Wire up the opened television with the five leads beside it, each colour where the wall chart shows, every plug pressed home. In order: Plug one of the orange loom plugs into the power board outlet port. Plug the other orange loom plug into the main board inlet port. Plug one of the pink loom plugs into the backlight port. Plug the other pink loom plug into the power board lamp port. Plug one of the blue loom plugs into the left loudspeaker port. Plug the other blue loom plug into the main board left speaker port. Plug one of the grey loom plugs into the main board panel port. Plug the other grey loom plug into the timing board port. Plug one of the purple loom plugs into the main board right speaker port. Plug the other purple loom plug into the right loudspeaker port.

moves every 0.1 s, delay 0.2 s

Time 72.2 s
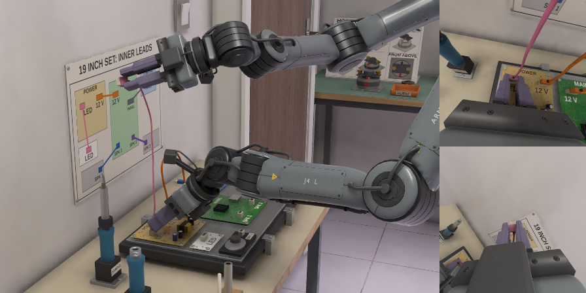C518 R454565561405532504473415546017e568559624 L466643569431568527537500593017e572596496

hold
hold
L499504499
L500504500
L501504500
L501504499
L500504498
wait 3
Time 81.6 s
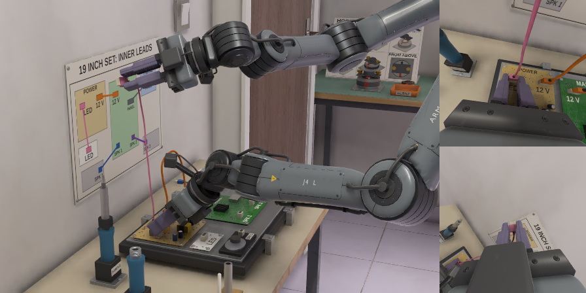C518 R454566561405532504473415546017e568560624 L466646569432568527536500593028e571596495

L506492497
L515486494
L523478487500501501500e519504478
R501501500501500500500 L528472481501503501500e524504471
R505506500505498498500 L528470474501506501500e526501465
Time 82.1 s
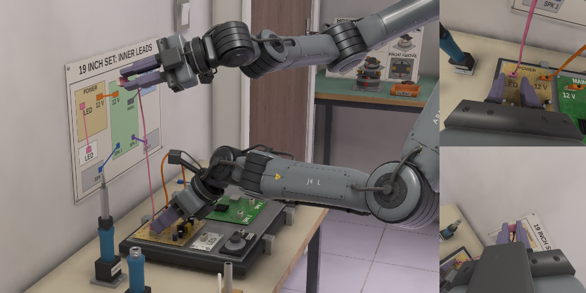C518 R454565562405532504473415546017e568559624 L470642568432568527536500593034e573596492

R509513500510495496500 L526470468501509502500e526498463
R514522501516491494500 L526470465501510502500e525494462
R518528502520489492500 L526471465501510502500e523490463
R521531501523488491500 L526471466501510502500e519486462
R521531501524487491500 L525471466502511502500e516481460
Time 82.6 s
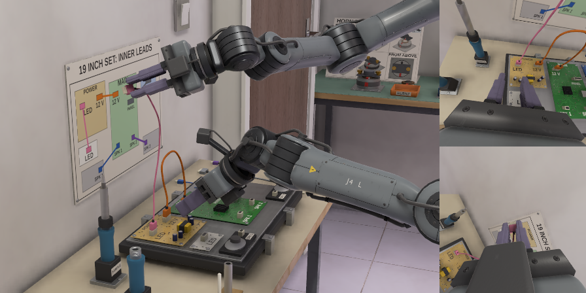C518 R458571562407537502466411531017e569561628 L485626553434566536547500588034e587596473

R521531501523487491500 L524471464502511502500e515476458
R521531501523487490500 L523472462501511501500e515471457
R521531501524488490500 L518476459502512501500
R521530501524488491500 L511479457502515502500
R522531501523488491500 L505482455502516502500
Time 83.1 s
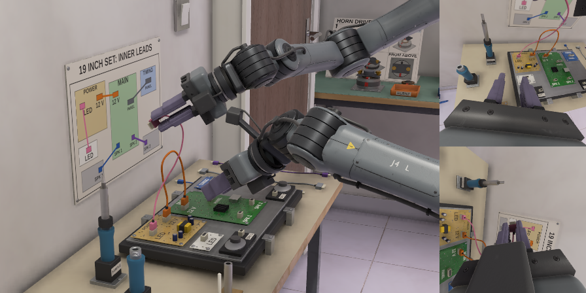C518 R470588562414552500449416481017e572565634 L498610534439562550563500577034e597585451

R524532502523488491500 L501486457503515501500
R526534502524488490500 L500490466503511501500
R529536502524488490500 L499493477501508501500
R531536502523488490500 L500497488
R531536501523488491500 L499499496500501500500
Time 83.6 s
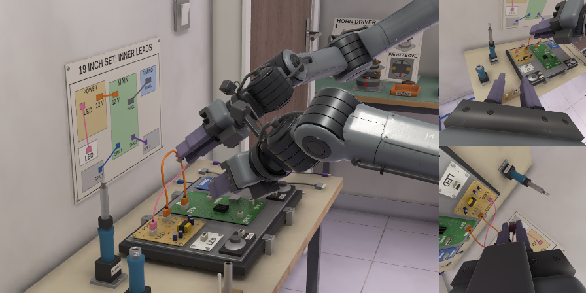C518 R485608563425565509448449432017e574568634 L502601510453557567582500558034e602567435

R531536501524488491500
R529536502523489491500
R522534502517492493500
R514531500511495495500
R506526500
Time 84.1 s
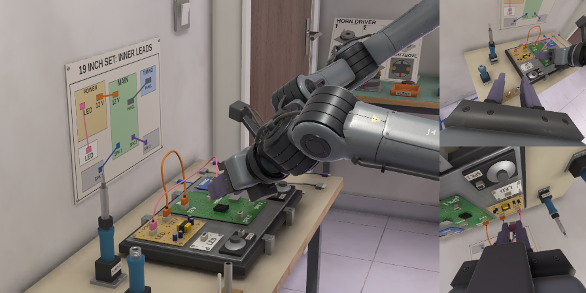C518 R500626564432570522460489409017e576572629 L502600508454557568583500556034e602567434

R502521500
R500512500500500500500
hold
hold
hold
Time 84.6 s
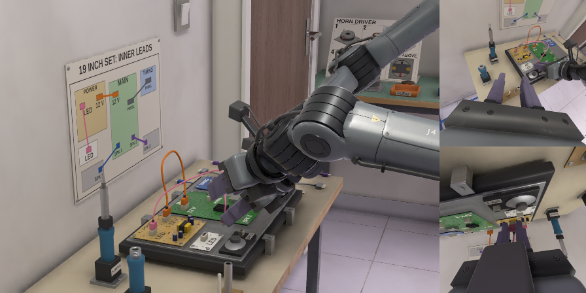C518 R504638564434570526464500407017e576573625 L502600508454557568583500556034e602567434

hold
R493501500
R486503498
R480503497
R478505496
R483507498
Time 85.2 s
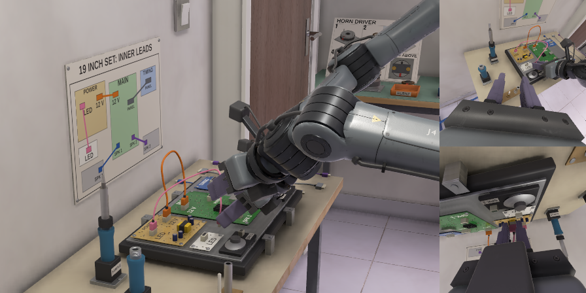C518 R499639564434570526463500407017e575570622 L502600508454557568583500556034e602567434

R491508499
R497506500
hold
hold
hold
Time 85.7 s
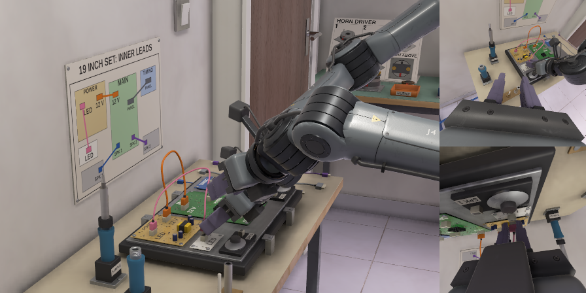C518 R493643563434570526463500407017e574569617 L502600508454557568583500556034e602567434

R500501499500499499500
R500502499
R500504499
R500505500
R501506501
R501508502
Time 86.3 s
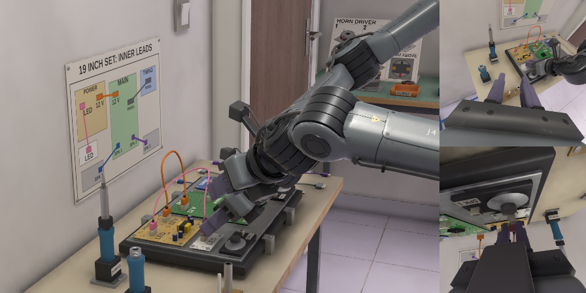C518 R493643563434571525464500407017e574568617 L502600508454557568583500556034e602567434

R502510502
R502512502
R502514502
R502512501
R502510501
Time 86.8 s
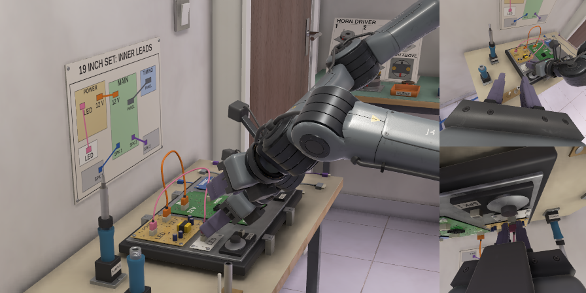C518 R493644563433570525464500407017e574569617 L501600508454557568583500556034e602567434

hold
hold
R502509501
R501505501
R500502500499500497517
R500501500499500498500
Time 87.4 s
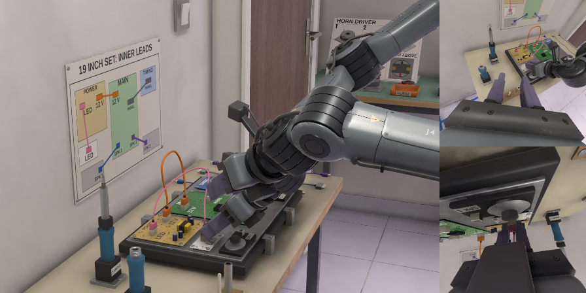C518 R493645563433569526464500407017e574569616 L501600508454557568583500556034e602567434

hold
hold
hold
hold
R502498499
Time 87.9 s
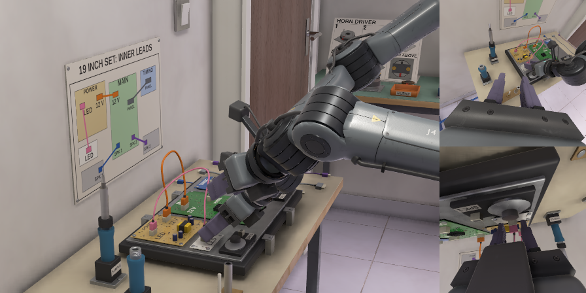C518 R493645563434571525464500407034e574569616 L502600508454557568583500556034e602567434

R509491496
R516481495
R521467498497500501500
R521455504493499503500
R516447513489498504500
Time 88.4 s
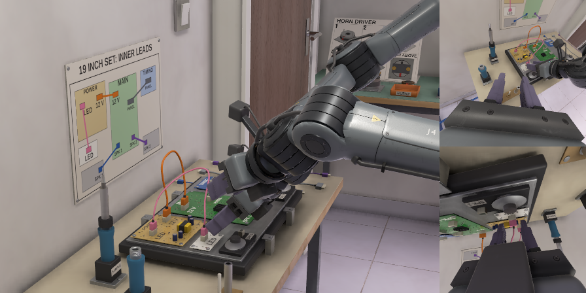C518 R498639561434571524464499407034e574570619 L502600508454557568583500556034e602567434

R511444520486498505500
R508446527485499506500
R507452534484501506500
R504467546484508504500
R500483557484515502500
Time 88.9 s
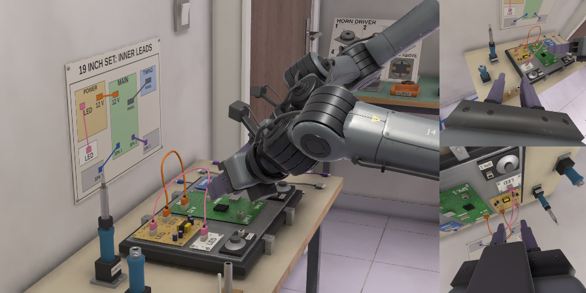C518 R506608573427568504468470410034e584576649 L502600508454557568583500556034e602567434

R498495562485518501500
R497499563486518501500e535508532
R497501563486518501500e535507528 Le500503502
R498502563486518501500e533506524
R497501563486518501500
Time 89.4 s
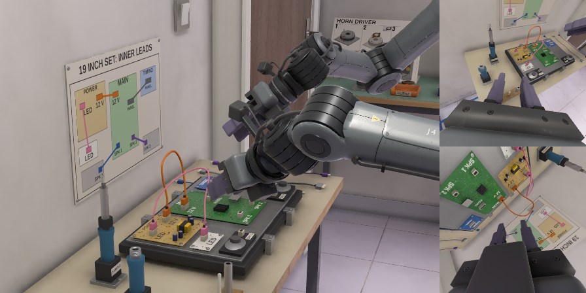C518 R506603602427568507447448433034e599581663 L502600508454557568583500556034e602567434

R497501563486517501500 L500500502500500500509
R497501563486517501500 L503500510500499500500
R498501563486518501500 L508501521500498500500
R498502563486518501500 L512502533500497500500
R496503561485518501491 L516502543500496499500
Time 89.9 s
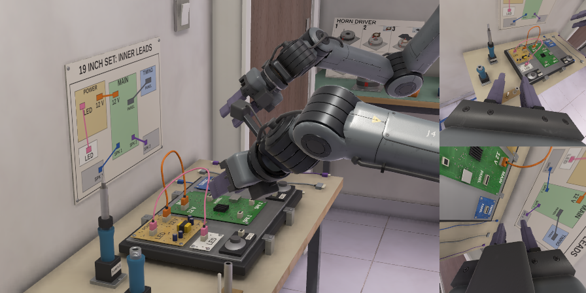C518 R504604637429569512431434470034e615585672 L503600511454557568583500556036e602568435

R491507554483520502500 L517502548499495499500
R487512543481522503500 L517501549499495500500e496522518
R484516528479524504500 L517501548500495500500e495525523
R483518516478526506500 L518502548500495500500e494526526
R480519508477526507500 L518502548499495499500e494528531
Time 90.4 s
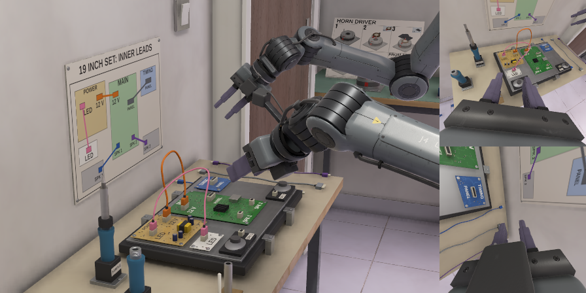C518 R500608666431571515432430520025e621587672 L511601536449558563578500563043e601577442

R479521505476526506500 L518502548499495499500
R477522505476526506500 L517503549500495500500
R478522503478525506500 L516505547500495500500
R482518502482521505500 L512509538500494500500e526525543
R485514501485517504500 L506513527501494501500e529518533
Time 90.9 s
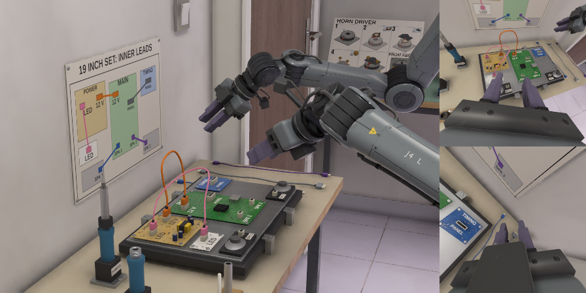C518 R488620671432571517464447576025e615591661 L521603563443559557571500570043e600592460

R488512501487515504500 L504516521501493501500e518510521
R488512501488514504500 L502518518500492501500e499504512
R487513502487514504500 L499523516500491502500e472498501
R487513503486515504500 L497528514501489503500e451494496
R487516502486515504500 L495531512501488503500e449494506
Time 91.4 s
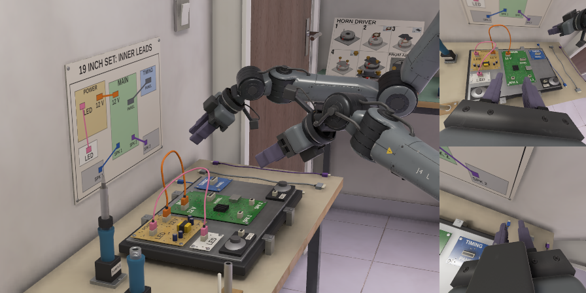C518 R481628672432571519494469595025e608593652 L524611578437559550561499579043e608601476

R485522503487515504500 L495537515501486503500e463500524
R486529505488513503500 L496539518502485503500e481507538
R489528506490511502500 L498532516502488502500e491507535
R492523504493508502500 L500521511501492501500e493504525
R495513500496504502500 L499510504e495501513
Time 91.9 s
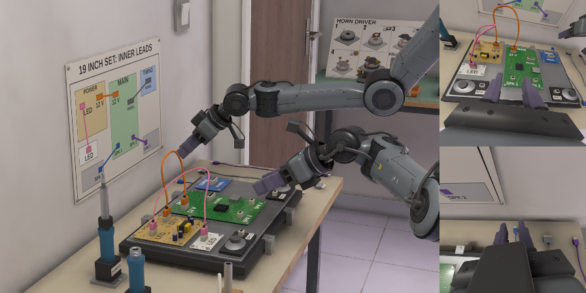C518 R473641675433571519523496597025e597589644 L522631587422553534540500592043e587601488

hold
hold
hold
R501508501
R501517501
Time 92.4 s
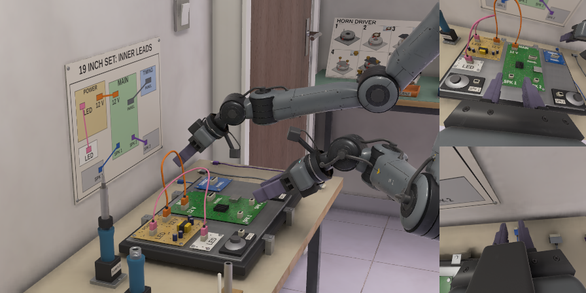C518 R472645675432571519527500596025e595588643 L522633588421553531537500593043e585601491

R501523501
R501524501500499500500
R501520501
R500514501
R500508500
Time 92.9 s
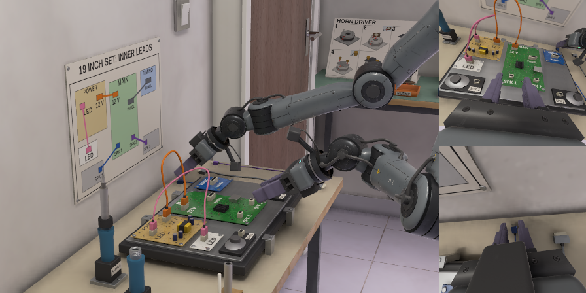C518 R472655676432571518526500597025e592585643 L522633588421553531537500593043e585601491

R500504499
hold
R500500500
R500500501501500499475
hold
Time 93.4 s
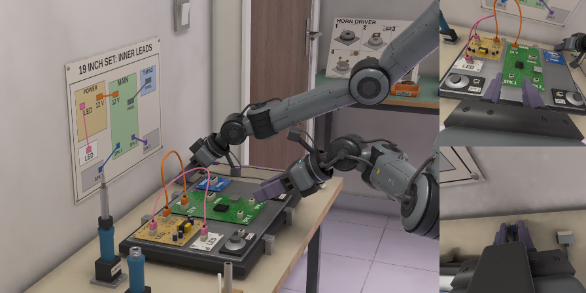C518 R472658676432571518526500597025e590583643 L522633588421553531537500593043e585601491

R500500500500500500500
hold
hold
hold
hold
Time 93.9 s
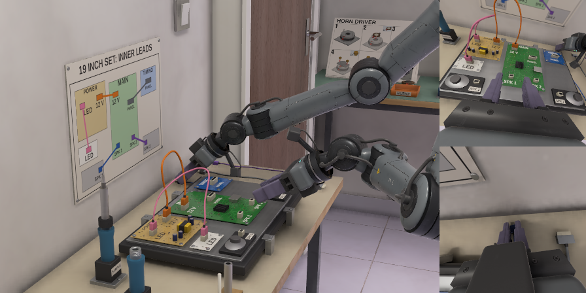C518 R472658676432571519526499597012e589583643 L522633588421553531537500593043e585601491

hold
R500489500502498500500
R501476499506495500500
R502462499509492500500 L501500500
R503451499512490500500
R502445499513489500500
R502444498514489500500
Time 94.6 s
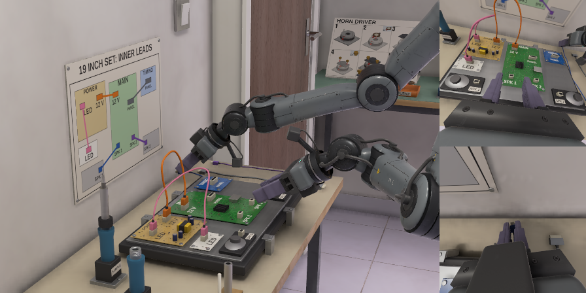C518 R473646675431569520517489598012e599589646 L522633588421553531537500593043e585601491

R502443499514488501500
R503444498513488500500
R505445497513488500500
R507448495514488501500
R516460491514488504500
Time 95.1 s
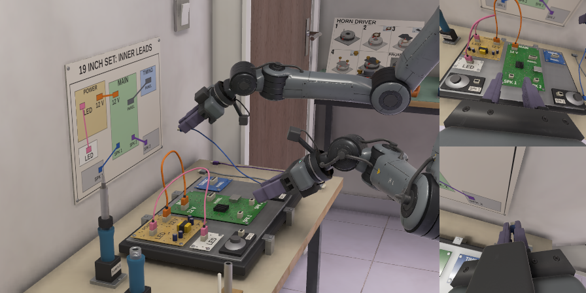C518 R474618674426564521499467594012e604590652 L522633588421553531537500593043e585601491

R525472485514487506500
R531479481514487506500
R532480481514487507500
R532483480514486507500
R533486480515486507500
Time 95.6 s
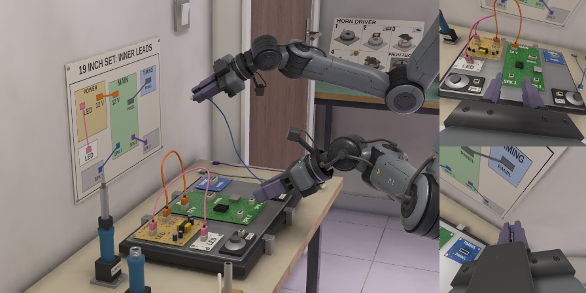C518 R487596667416551519480440577012e622593663 L522633588421553531537500593043e585601491

R534488479515486508500
R533488479514486508500
R526480484511489506500
R517470489508493503500
R506462492504496502500
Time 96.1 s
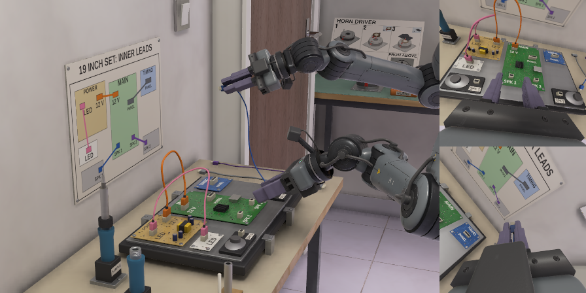C518 R504589656407537509474420554012e640591672 L522633588421553531537500593043e585601491

R499459493
R496458488
R495459482
R494466475
R492475469
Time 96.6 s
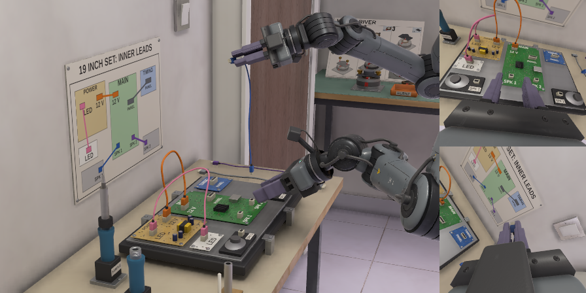C518 R508569651406532505473415546012e636587677 L522633588421553531537500593043e585601491

R491486462
R489495456
R488499449e470485504
R488500445e460470513
R487501445e452461511
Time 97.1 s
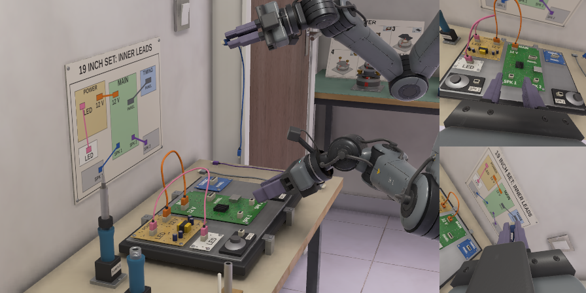C518 R502558629406533505473416546012e615584672 L522633588421553531537500593043e585601491

R488502446e448460501
R489502449e452466491
R491501454e460474483
R493501461e469482480
R494501468e476487481
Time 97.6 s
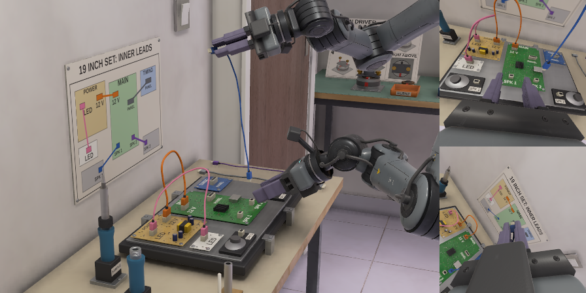C518 R496558603406532505474415546012e593567674 L522633588421553531537500593043e585601491

R495501475e482492484
R496500481e488495487
R497500488e493498491 L500500500
R498500494e497499495
R500501497e499500498
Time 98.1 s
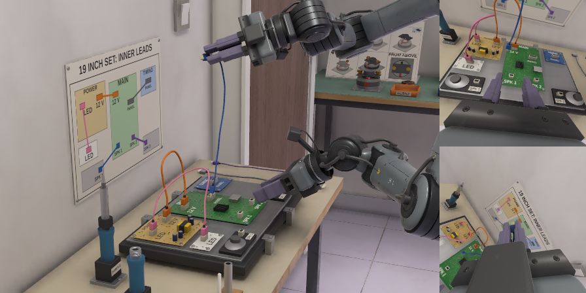C518 R493558587406533505473415546012e580559665 L522633588421553531537500593043e585601491

hold
hold
hold
hold
hold
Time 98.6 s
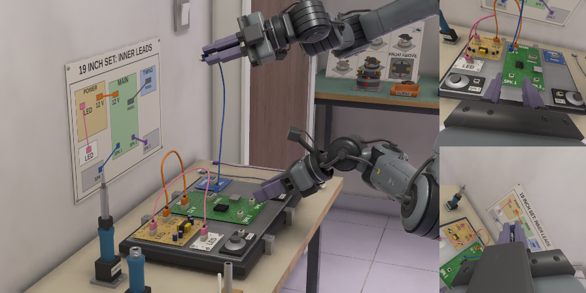C518 R492558585406533505473415546012e579559663 L522633588421553531537500593043e585601491

hold
hold
hold
hold
hold
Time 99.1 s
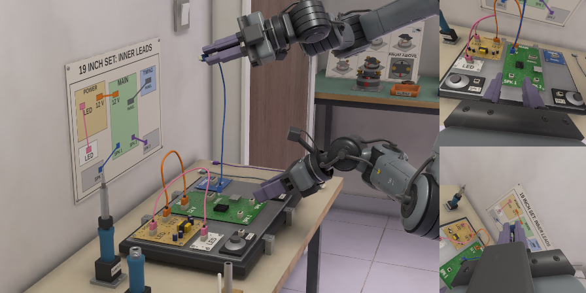C518 R492558585406533505473415546012e579559663 L522633588421553531537500593043e585601491

hold
hold
hold
hold
hold
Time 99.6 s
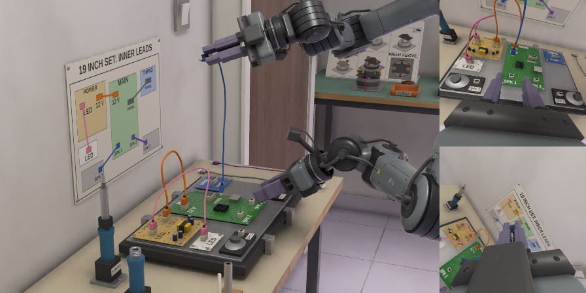C518 R492558585406533505473415546012e579559663 L522633588421553531537500593043e585601491

hold
hold
hold
hold
hold
hold
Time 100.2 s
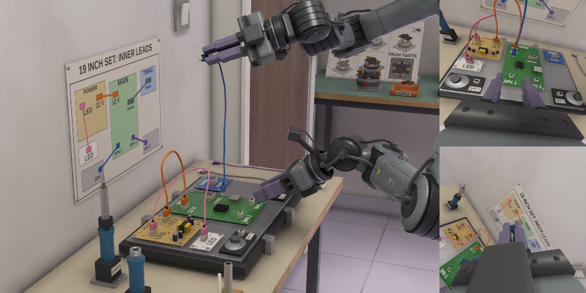C518 R492558585406533505473415546012e579559663 L522633588421553531537500593043e585601491

L494500502499498499494e490498508
L487500505497496497500e480495515
L480499508496494495500e472492522
L477500510495493494500e470490526
L480500508496494495500e476491522
L487499505497496496500e484493515
